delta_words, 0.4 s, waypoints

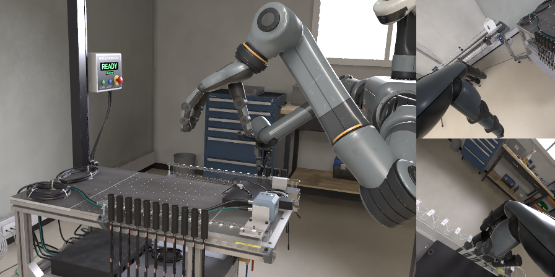R 244 506 1785, 0 100 0, 35 0 94, 23, tips 17 25 123, 25 65 125, 6 65 124, -14 42 56. L 26 156 835, 0 100 0, 97 0 -23, 96, tips 17 13 122, 29 -106 123, 6 -107 125, -18 -107 121. Base. Camera 570, 1 21 98, 100 -3 0

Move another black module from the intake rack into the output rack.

R left 19 up 52 near 37 tipnear 8 ccw 11 tipright 4 open 33t500484500i501518500m500518500r500498507 L near 1
